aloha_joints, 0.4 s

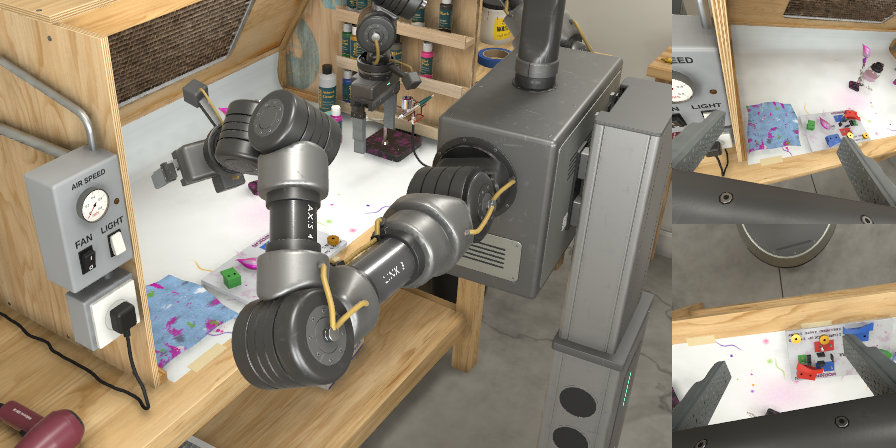R joints 137 14 -113 129 -53 29 -154, 377 -97 285, 0 0 -100, 0 100 0, 110. L joints 165 90 -105 138 -78 21 126, 399 396 439, 73 -38 -57, -46 -89 0, 110. Torso joints 721. Base. Camera -308 1229 1025, 43 -73 -53, -87 -50 -1
[2.880, 1.571, -1.828, 2.412, -1.364, 0.361, 2.191, 1.00, 2.383, 0.238, -1.966, 2.250, -0.926, 0.504, -2.693, 1.00, 0.721, 0.000, 0.000, 0.000]

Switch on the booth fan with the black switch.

[2.882, 1.572, -1.826, 2.413, -1.366, 0.362, 2.191, 1.00, 2.384, 0.237, -1.965, 2.252, -0.926, 0.503, -2.690, 1.00, 0.721, 0.018, 0.000, 0.007]
